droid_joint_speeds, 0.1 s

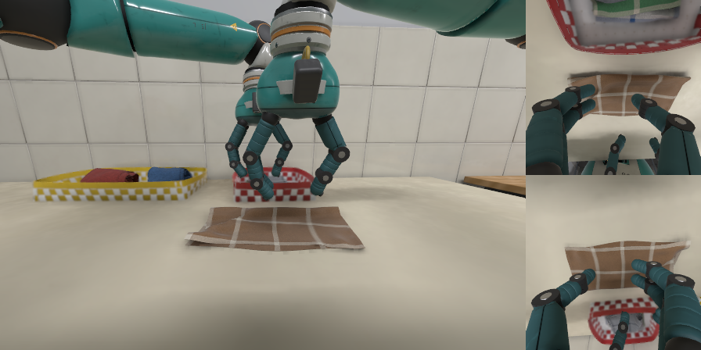R joints 115 51 -69 125 88 -95 14, 412 -56 871, 16 -2 -99, 9 100 -1, 49, tips 0 -34 145, 12 33 147, -12 33 146. L joints 119 33 -72 73 -80 98 -29, 529 -14 872, -14 0 -99, -11 -99 1, 49, tips 0 34 146, 12 -33 147, -12 -33 147. Torso joints 358. Base. Head -3 12. Camera 185 -5 933, 98 -5 -21, -5 -100 0

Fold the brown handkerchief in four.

[-0.05, -0.14, -0.08, -0.17, -0.09, 0.04, -0.05, 0.61, 0.000, 0.000, 0.000, 0.000, 0.000, 0.000, 0.000, 0.000, 0.000, -0.04, -0.09, -0.04, 0.00, -0.06, -0.09, 0.06, 0.60, 0.000, 0.000, 0.000, 0.000, 0.000, 0.000, 0.000, 0.000, 0.000, 0.000, 0.000, 0.000, 0.00, 0.00, 0.00]
